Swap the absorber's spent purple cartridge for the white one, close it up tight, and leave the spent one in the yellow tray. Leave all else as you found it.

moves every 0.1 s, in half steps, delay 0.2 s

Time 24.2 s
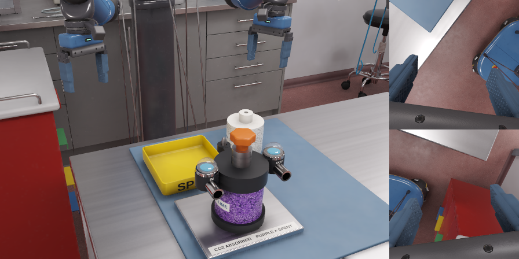C529 R433602485501599489438492422094e430571567 L551602528494599490422502563094e536569608

hold
B501499500
B504498500
B509496500
B514495500
L501502496 B518493500
B521491500
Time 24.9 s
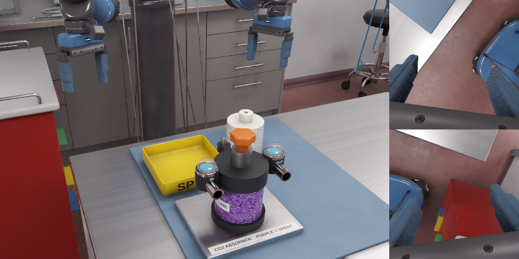C529 R433602484501599489438492422094e430571565 L551602527494599490422502563094e536569606

B525489500
B528488500
B530488500
B532487500
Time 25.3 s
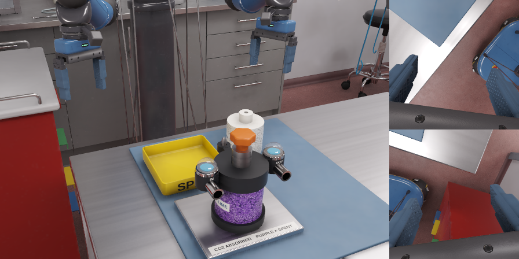C529 R434602473501599489438492422094e431571555 L552602516494599490422502563094e537569596

B533486500
B534485500
B535485500
B535485500
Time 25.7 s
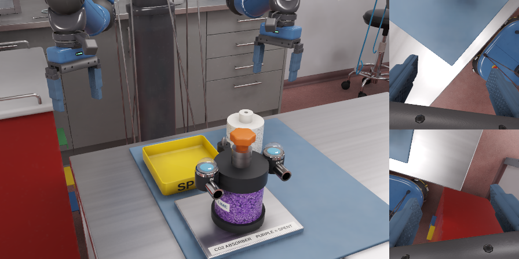C529 R434602458501599489438492422094e432571539 L552602501494599490422502563094e537569580

B534486500
B532487499
B530487499
B528488500
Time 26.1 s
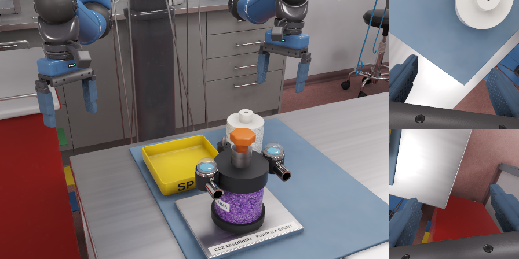C529 R435602441501599489438492422094e432571522 L553602483494599490422502563094e538569563

B526489501
B523491500
B519492500
B515494500
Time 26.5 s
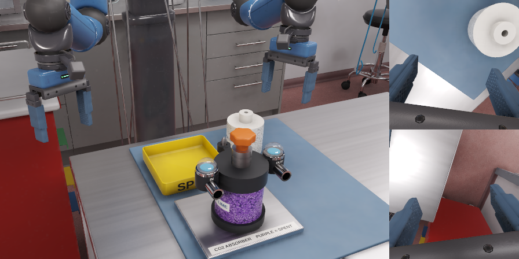C529 R435602427501599489438492422094e433571508 L554602470494599490422502563094e539569549

B511495500
R499496504 B506497500
hold
hold
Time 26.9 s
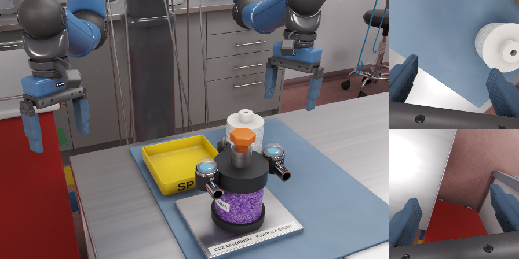C529 R436602419501599489438493422094e433571501 L554602462494599490422501563094e539569542

hold
hold
hold
hold
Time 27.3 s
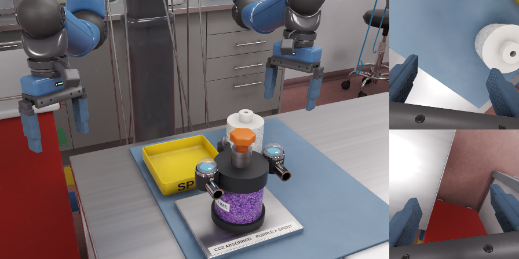C529 R435602419501599489438492422094e433571500 L554602462494599490422502563094e539569541

hold
hold
hold
E497503
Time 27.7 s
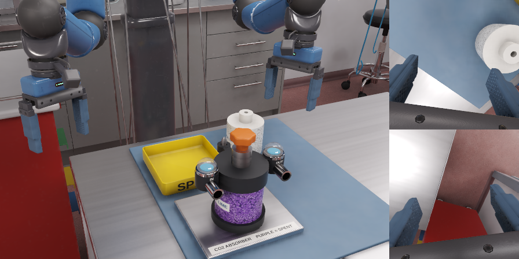C529 R436602419501599489438492422094e433571500 L554602461494599490422502563094e539569541

E482521
E458550
E436575
E429583
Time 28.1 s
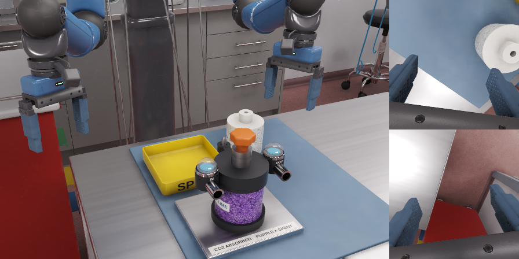C529 R436602419501599489438492422094e433571500 L554602462494599490422502563094e539569541

E442568
hold
hold
hold
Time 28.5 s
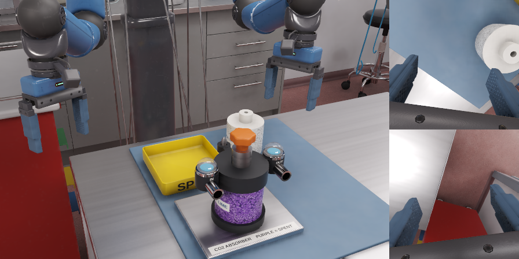C529 R436602419501599489438492422094e433571500 L554602461494599490422502563094e539569541

hold
hold
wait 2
R519496497500496500464 L500500500500500500464
R543490493502492501500
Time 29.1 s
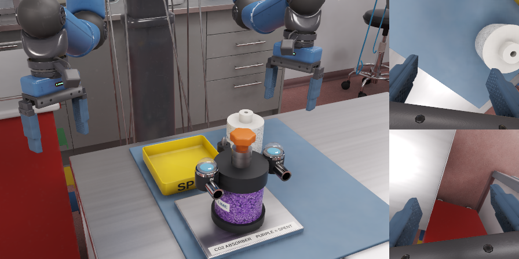C529 R436602419501599489438492422094e433571500 L554602462494599490422502563094e539569541

R568486488503488503500 L500498500
R587482485503486503500
R596480483502484501500
R596480483502482501500
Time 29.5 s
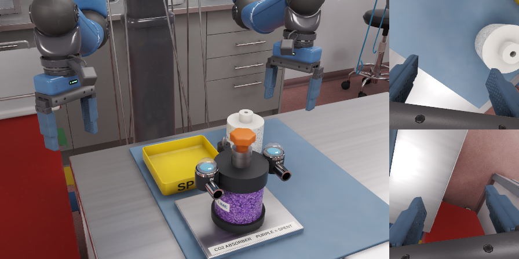C529 R444600417501600491443493418074e436570497 L554602462494599490422502563087e539569541

R598482484504482501500
R596480483504484501500 L499498502
R596480483504484501500
R596480483504482501500
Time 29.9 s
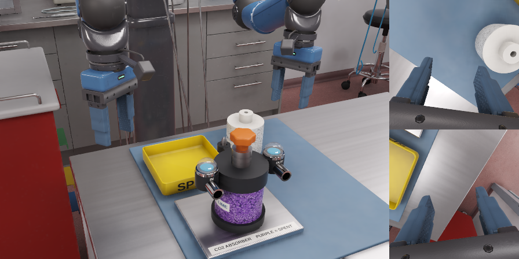C529 R466596413500600493454494411058e445566489 L554602461494599490422502563058e539569541

R596480483502482501500
R596480483502484499500
R596480483504484499500
R596480483502482501500
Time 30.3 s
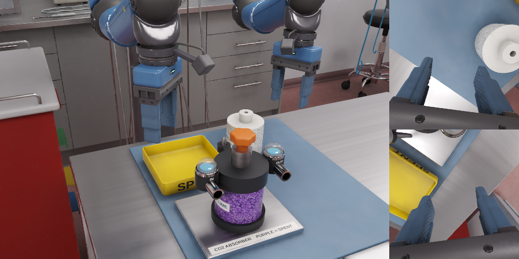C529 R488592410500600496467496406058e456558481 L554602462494599490422502563058e539569541

R596480483502482501500
R592480484502484499500
R572482487502488499500
R550488491502490499500
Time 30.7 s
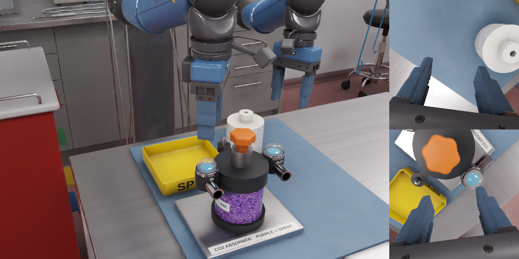C529 R509588406499600499479498402058e468546473 L554602462494599490422502563058e539569541

R524494496
hold
R498498499
hold
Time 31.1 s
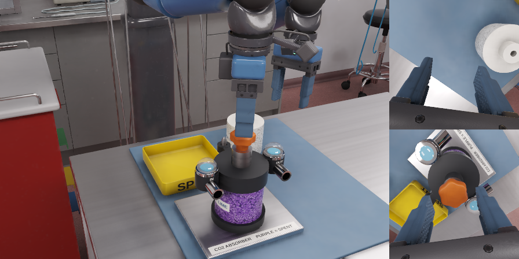C529 R521585404500600501487500401058e476536468 L554602462494599490422502563058e539569541

R500502500
R499512502
R499524504
R499530504499498502500
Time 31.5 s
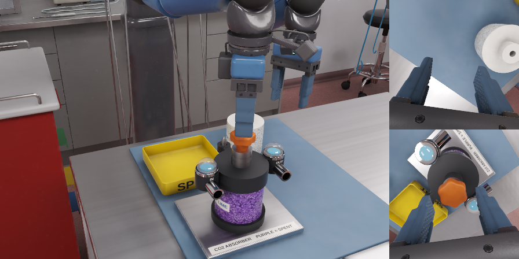C529 R521585404500600500487500401058e476536468 L554602462494599490422502563058e539569541

R499532502
R499528502
R498520501
R500510500
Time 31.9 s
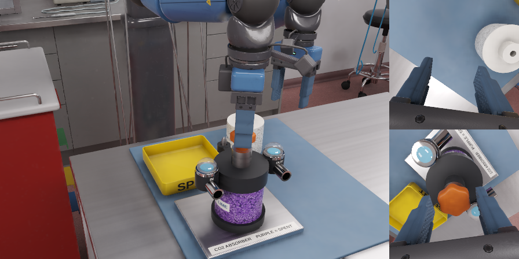C529 R521592404499600500487500401058e475537469 L554602462494599490422502563058e539569541

R500504500
hold
hold
R500498500500500500470
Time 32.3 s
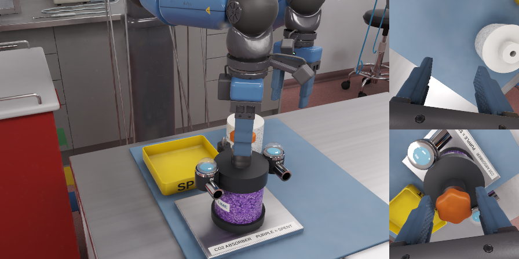C529 R521595404499600500487500401058e475538469 L554602462494599490422502563058e539569541

hold
hold
hold
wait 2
R500500500501474498500
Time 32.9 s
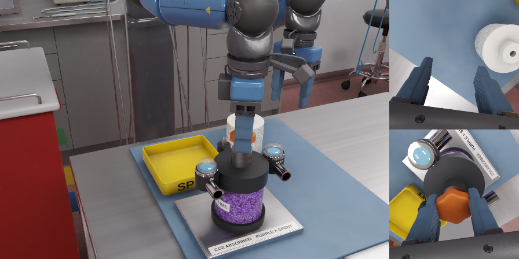C529 R521595404499600500488500401039e475538469 L554602462494599490422502563058e539569541

R500500500501428498500
R500500500500396500500
R500500500500388500500
R500500500500386500500
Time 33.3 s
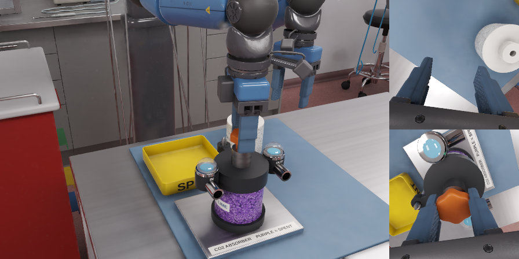C529 R521595404499600500524500403039e475538469 L554602462494599490422502563058e539569541

R500500500500386500500
R500500500500386500500
R500500500500386500500
R500500500500386500500
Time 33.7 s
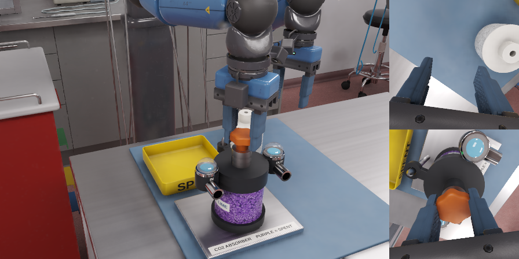C529 R521595404500600500590500456039e475538470 L554602462494599490422502563058e539569541

R500500500500386500500
R500500500500386500500
R500500500500384500500
R500500500500386500500
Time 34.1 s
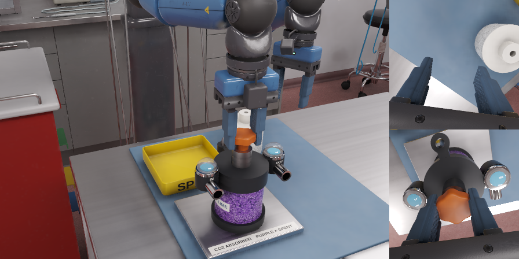C529 R521595404500600500591500540039e475538470 L554602462494599490422502563058e539569541

R500500500500386500500
R500500500499386502500
R500500500499386502500
R500500500499386502500
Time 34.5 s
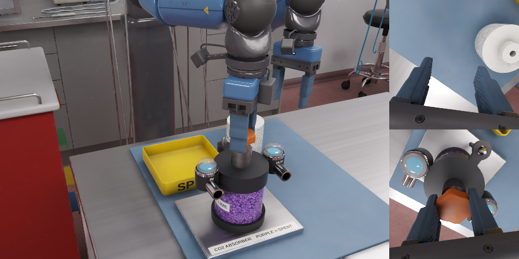C529 R521594404500600500527500596039e475538470 L554602462494599490422502563058e539569541

R500500500499386502500
R500500500499386502500
R500500500499386502500
R500500500499386502500
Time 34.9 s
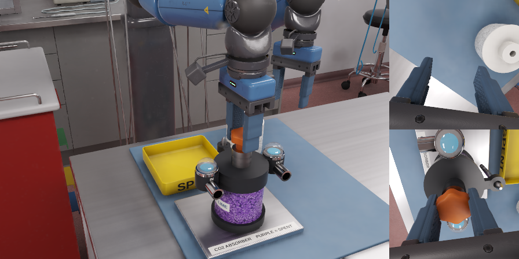C529 R521594404500600500444500583039e475538469 L554602462494599490422502563058e539569541

R499500502499384502500
R499500502498386499500
R499500502498386499500
R499500502498412499500
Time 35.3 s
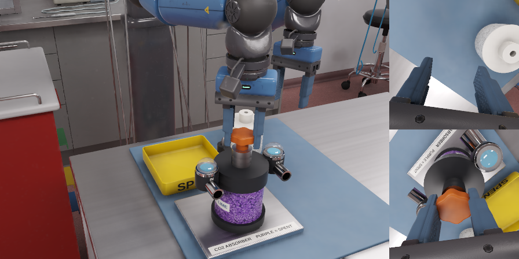C529 R521594404500600500400500509039e475538469 L554602462494599490422502563058e539569541

R499500502498458499500
hold
hold
R499500502498500499519
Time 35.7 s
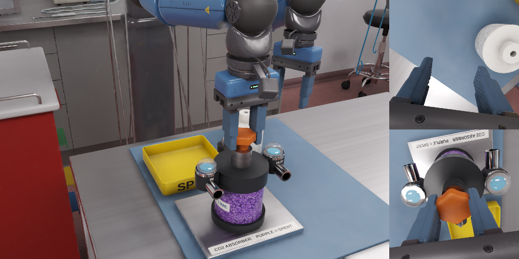C529 R521594404500600500409500459039e475538469 L554602462494599490422502563058e539569541

R499500502498502499500
hold
R499500502498510499500
R499500502498550499500
R500498500498590499500
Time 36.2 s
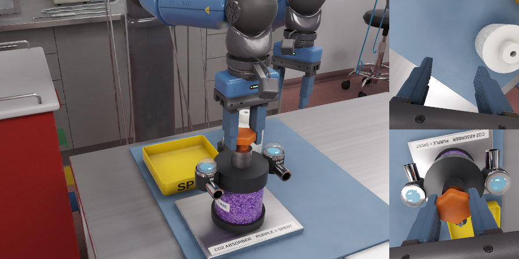C529 R521594404500600500408500460043e475538469 L554602462494599490422502563058e539569541

R501498498500608500500
R501500498500614500500
R500500500500614500500
R499500502500614500500
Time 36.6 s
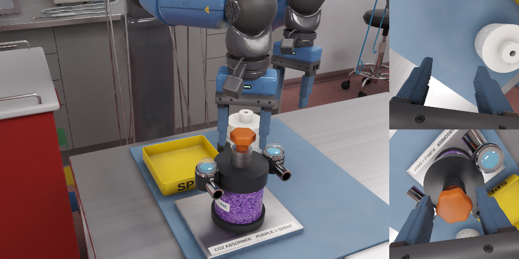C529 R521594404500600500404500527058e475538470 L554602462494599490422502563058e539569541

R499498502500614500500
R500498500500612500500
R500498500500612500500
R500500500500614500500
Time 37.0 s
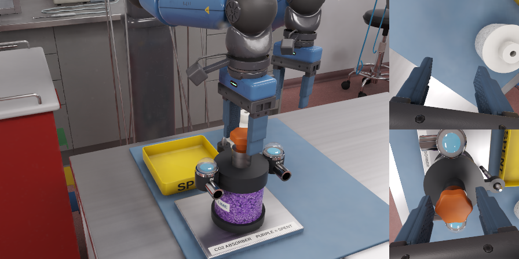C529 R521594404500600500459500591058e475538470 L554602462494599490422502563058e539569541

R500500500500614500500
R500500500500614500500
R499498502500614500500
R499498502500614500500
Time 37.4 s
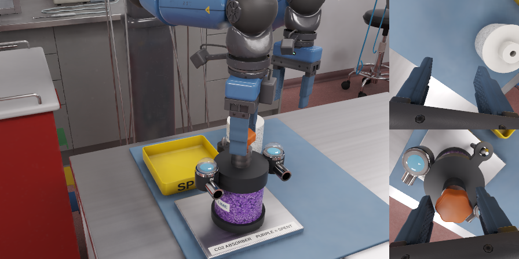C529 R521594404500600500543500590058e475538470 L554602462494599490422502563058e539569541

R499500502500612500500
R500500500500612500500
R500500500500612500500
R498498499498614499500
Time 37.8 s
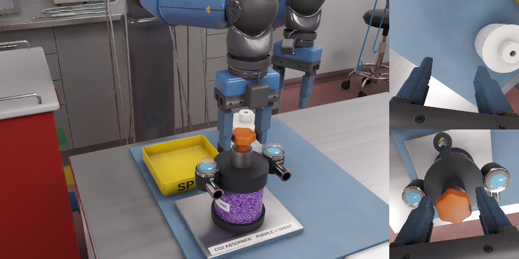C529 R521594404500600500597500525058e475538470 L554602462494599490422502563058e539569541

R498498499498614499500
R499500502501614498500
R500500500501614498500
R500500500500614500500
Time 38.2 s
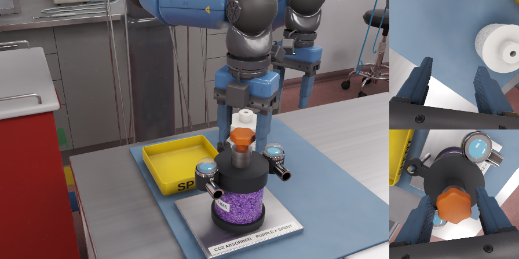C529 R521594404500600500581500442058e475538470 L554602462494599490422502563058e539569541

R500498500500612500500
R499500502500604500500
R499500502500566500500
hold
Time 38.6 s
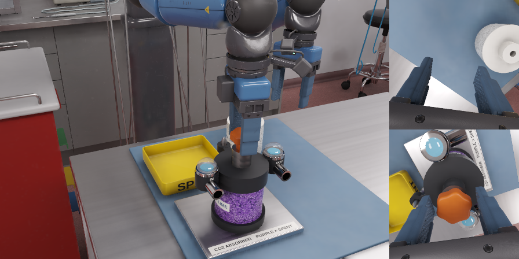C529 R521594404500600500509500400058e475538470 L554602462494599490422502563058e539569541

R500498500
R500498500500500500500
hold
R500500500500500500470
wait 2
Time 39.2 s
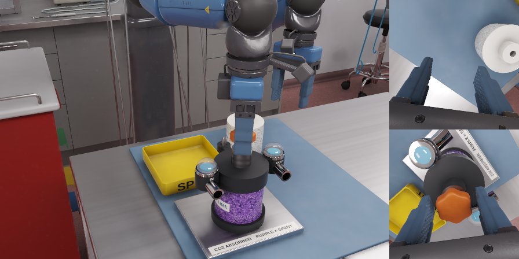C529 R521594404500600500489500401058e475538470 L554602462494599490422502563058e539569541

hold
hold
hold
R500500500500492500500
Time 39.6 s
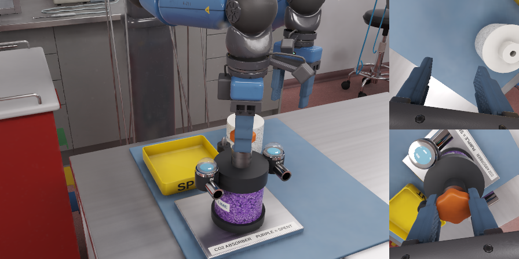C529 R521594404500600500489500401039e475538470 L554602462494599490422502563058e539569541

R500500500500452500500
R500498500500408500500
R500498500500390500500
R500498500500386500500
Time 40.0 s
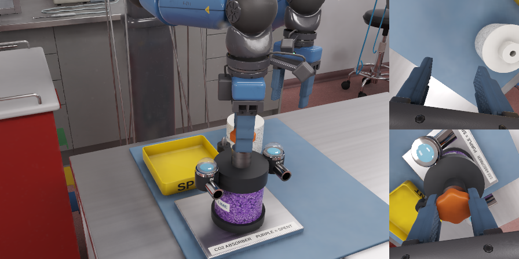C529 R521594404500600500505500400039e475538470 L554602462494599490422502563058e539569541

R500498500500386500500
R500498500500386500500
R500498500500386500500
R500500500500386500500
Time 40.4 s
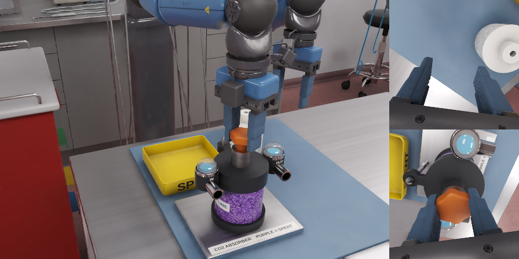C529 R521594404500600500579500439039e475538470 L554602462494599490422502563058e539569541

R500500500500386500500
R500500500500388500500
R500500500500386500500
R500498500500386500500
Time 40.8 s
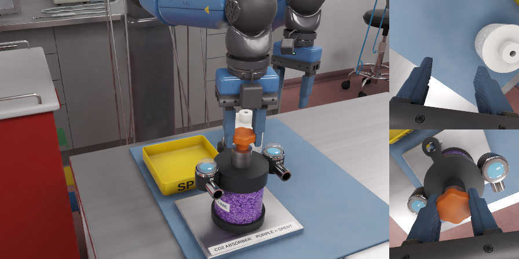C529 R521594404500600500598500521039e475538470 L554602462494599490422502563058e539569541

R500498500500386500500
R500498500500386500500
R500498500500386500500
R500498500500386500500
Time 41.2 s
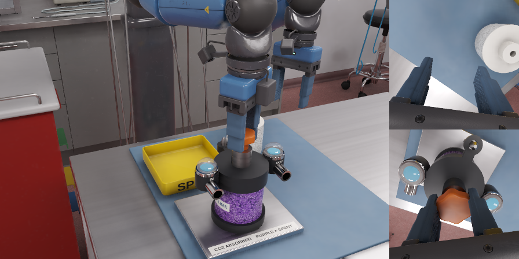C529 R521594404500600500546500589039e475538470 L554602462494599490422502563058e539569541

R500498500500388500500
R500498500500386500500
R500498500500386500500
R500498500500386500500
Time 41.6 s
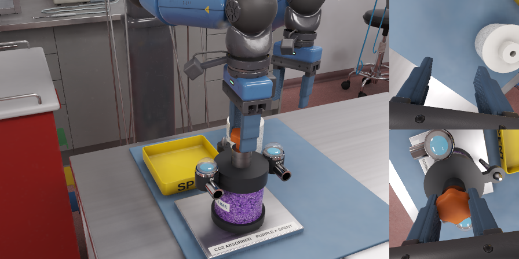C529 R521594404500600500462500593039e475538469 L554602462494599490422502563058e539569541

R500498500500386500500
R499498502500386500500
R499498502500388500500
R499500502500394500500
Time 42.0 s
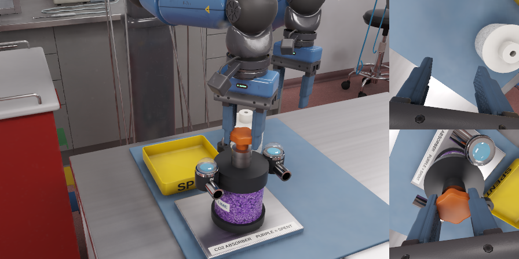C529 R521594404500600500405500530039e475538469 L554602462494599490422502563058e539569541

R500500500500434500500
R500500500500478500500
hold
hold
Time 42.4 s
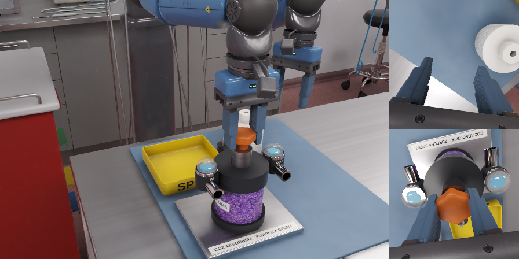C529 R521594404500600500408500460039e475538469 L554602462494599490422502563058e539569541

R500500500500500500520
R500500500500502500500
hold
R500500500500510500500
R499500502500548500500
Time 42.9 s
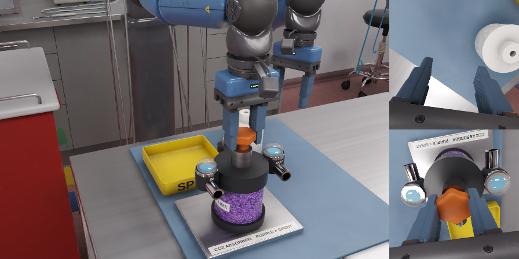C529 R521594404500600500408500460039e475538469 L554602462494599490422502563058e539569541

R499498502500588500500
R500498500500608500500
R500498500500614500500
R500500500500614500500
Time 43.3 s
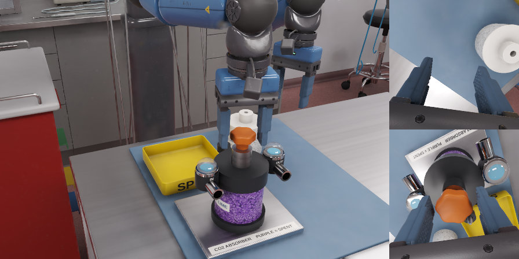C529 R521594404500600500400500495059e475538470 L554602462494599490422502563058e539569541

R500500500500612500500
R499500502500612500500
R499498502500614500500
R500500500500614500500
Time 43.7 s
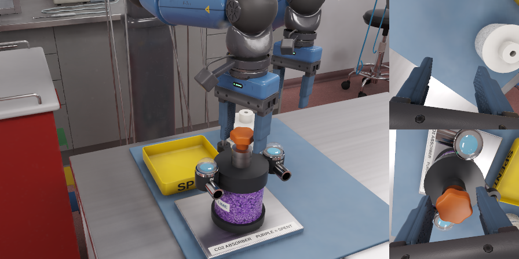C529 R521594404500600500432500573059e475538469 L554602462494599490422502563058e539569541

R500500500500612500500
R498498499500614500500
R498498501500614500500
R499500502500614500500
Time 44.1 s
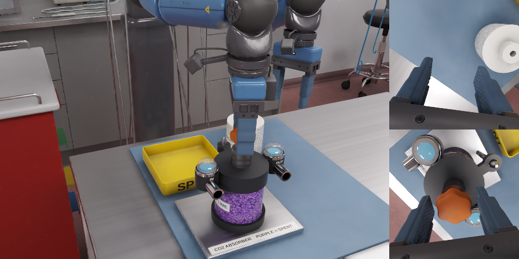C529 R521594404500600500512500599059e475538470 L554602462494599490422502563058e539569541

R500500500500614500500
R500498500500614500500
R500498500500612500500
R500500500500612500500
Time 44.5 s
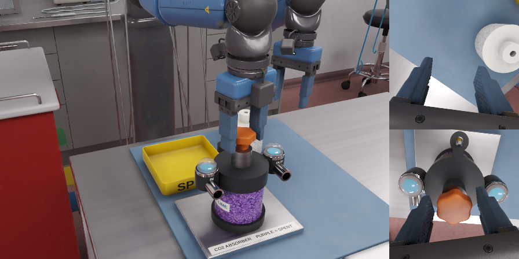C529 R521594404500600500584500554059e475538470 L554602462494599490422502563058e539569541

R500500500500614500500
R499500502500614500500
R499498502500614500500
R500500500500614500500
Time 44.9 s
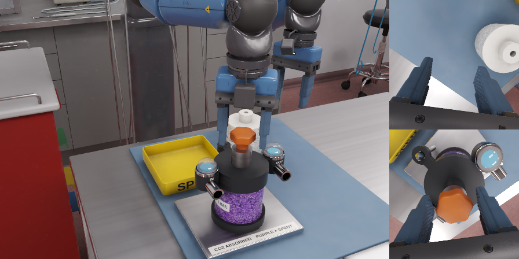C529 R521594404500600500596500471059e475538469 L554602462494599490422502563058e539569541

R500500500498614499500
R500498500498612499500
R499498502500604500500
R500498500500566500500
